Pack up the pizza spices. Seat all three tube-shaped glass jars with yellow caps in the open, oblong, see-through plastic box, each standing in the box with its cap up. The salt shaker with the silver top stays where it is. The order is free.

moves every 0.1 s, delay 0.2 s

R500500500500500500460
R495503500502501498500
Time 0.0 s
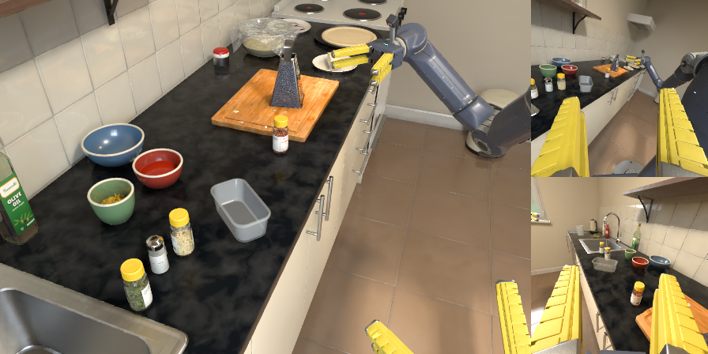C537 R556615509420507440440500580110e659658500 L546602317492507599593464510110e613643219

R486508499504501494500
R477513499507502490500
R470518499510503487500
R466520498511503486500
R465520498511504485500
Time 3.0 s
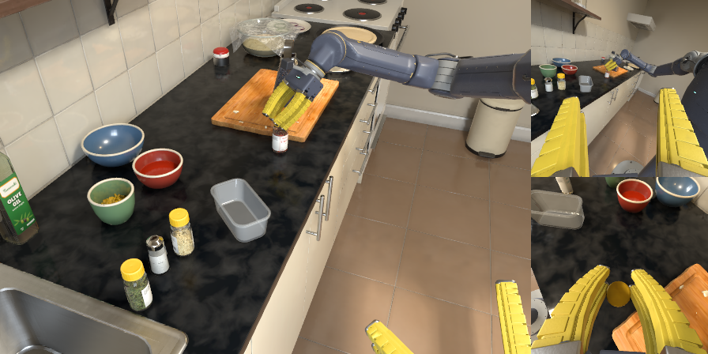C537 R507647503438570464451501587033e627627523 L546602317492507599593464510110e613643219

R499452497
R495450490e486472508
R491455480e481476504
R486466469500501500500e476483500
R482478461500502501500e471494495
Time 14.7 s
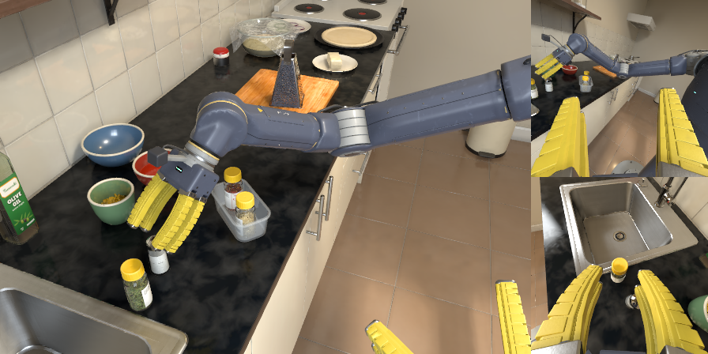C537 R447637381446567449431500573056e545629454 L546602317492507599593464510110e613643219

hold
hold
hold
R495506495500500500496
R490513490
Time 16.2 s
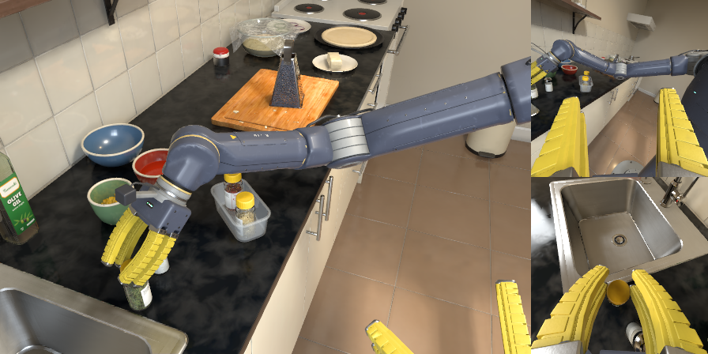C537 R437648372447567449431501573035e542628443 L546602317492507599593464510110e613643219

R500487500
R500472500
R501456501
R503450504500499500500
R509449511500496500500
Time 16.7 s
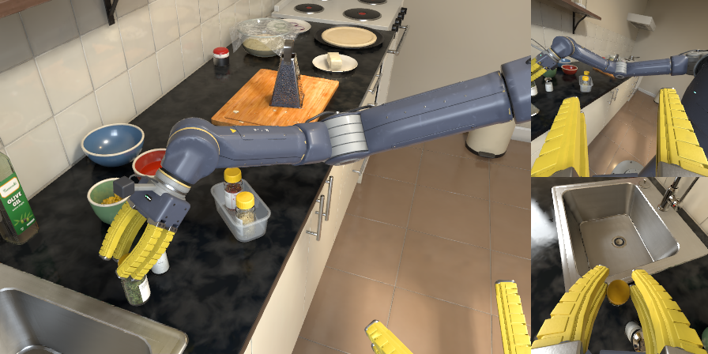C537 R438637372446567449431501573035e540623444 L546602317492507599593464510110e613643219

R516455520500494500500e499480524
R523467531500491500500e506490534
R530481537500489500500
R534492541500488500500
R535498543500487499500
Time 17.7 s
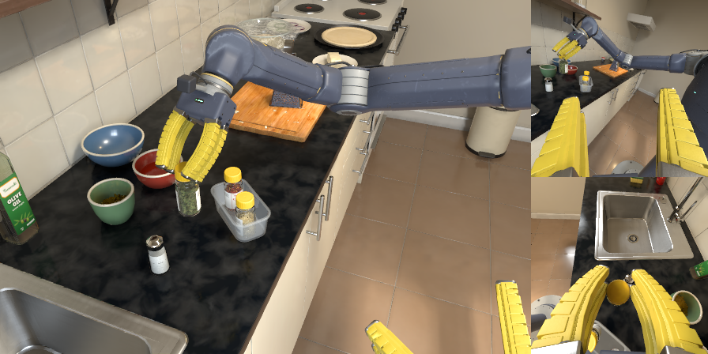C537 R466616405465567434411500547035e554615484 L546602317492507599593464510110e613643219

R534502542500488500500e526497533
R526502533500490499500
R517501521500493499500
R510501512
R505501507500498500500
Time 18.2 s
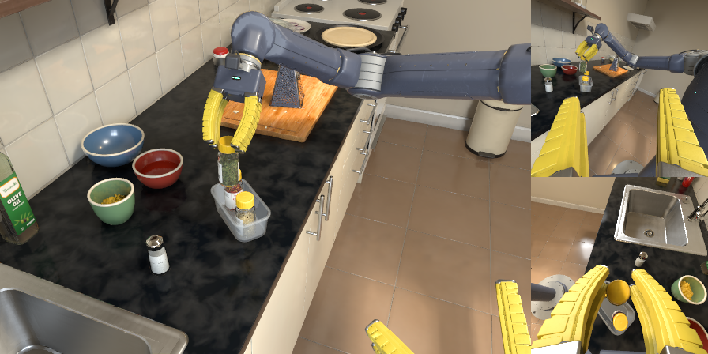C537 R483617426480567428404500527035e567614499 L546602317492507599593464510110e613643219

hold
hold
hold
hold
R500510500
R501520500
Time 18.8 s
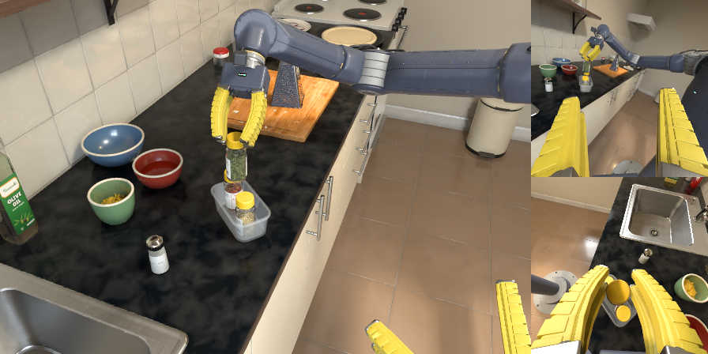C537 R484617427481567428403500526035e568614500 L546602317492507599593464510110e613643219

R501527501
R500529501
R500530500
R500529500
R500528500
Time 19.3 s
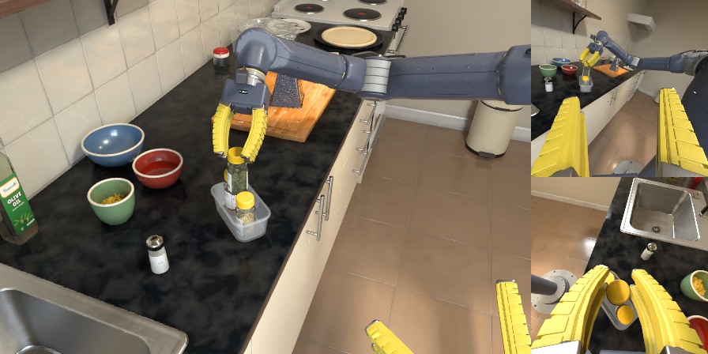C537 R484629428481567428403500526035e571620500 L546602317492507599593464510110e613643219

R500528500
R501524500e505513496
R501520500
R500513500
R499507500501500500516
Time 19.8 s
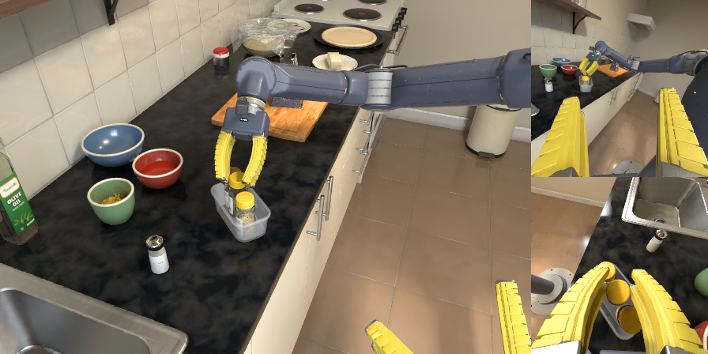C537 R484644427481567428403500526035e574627499 L546602317492507599593464510110e613643219

hold
R500501500500499500500
hold
hold
hold
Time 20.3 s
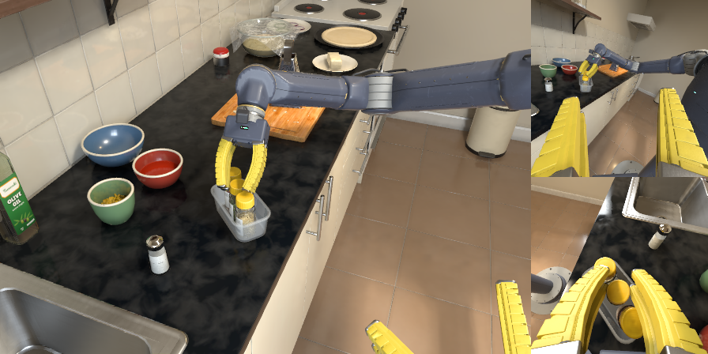C537 R484647428482567428403500525050e574628498 L546602317492507599593464510110e613643219

hold
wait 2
R501490502
R501479504500500500540
R502469508500500500540
R503465512500500499540
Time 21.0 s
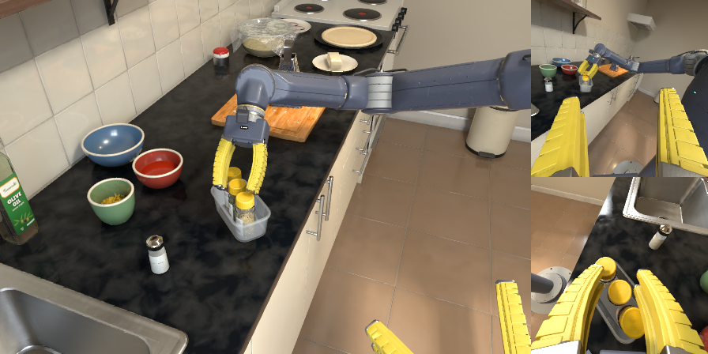C537 R484644428481567428403500525052e574626500 L546602317492507599593464510110e613643219

R504462518500500500540
R506464522500500500540
R507466526500500500540
R506469526
R505476521
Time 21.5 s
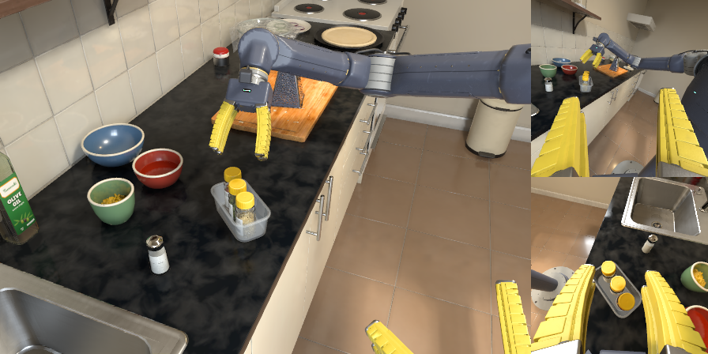C537 R487625437481567428403500525090e575614506 L546602317492507599593464510110e613643219

R503484514e502492504
R501492507
hold
R500500500
hold
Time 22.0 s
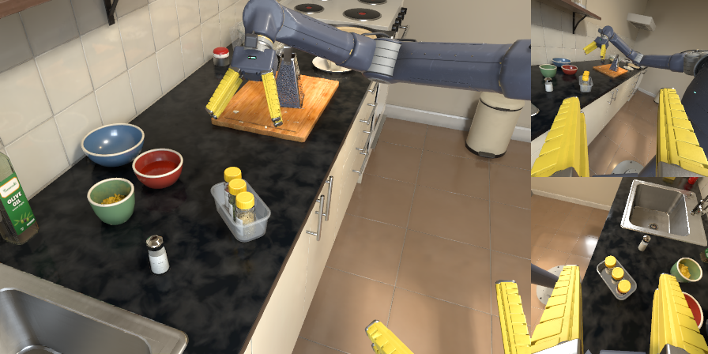C537 R489615445481567428403500525110e576610509 L546602317492507599593464510110e613643219

hold
hold
hold
hold
hold
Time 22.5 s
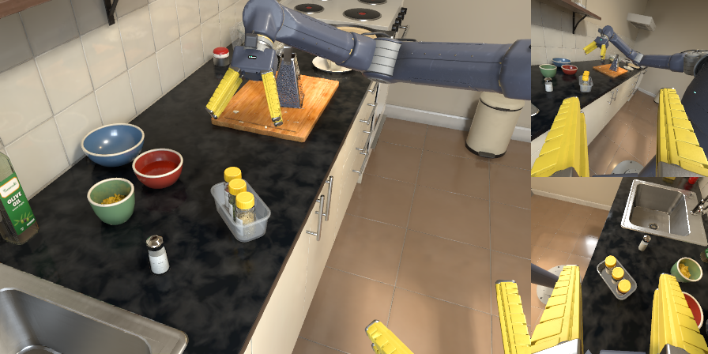C537 R489615445481567428403500525110e576610509 L546602317492507599593464510110e613643219

hold
hold
hold
hold
hold
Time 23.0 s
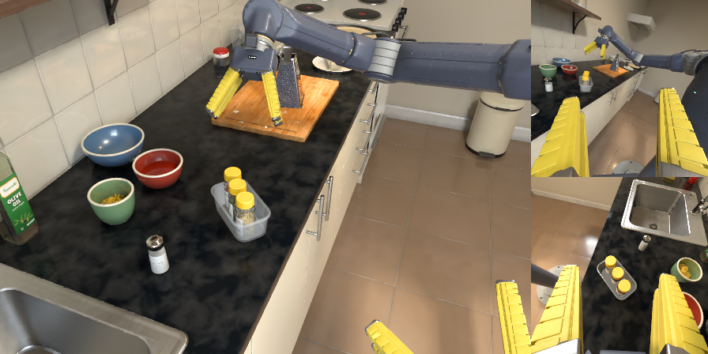C537 R489615445481567428403500525110e576610509 L546602317492507599593464510110e613643219

done
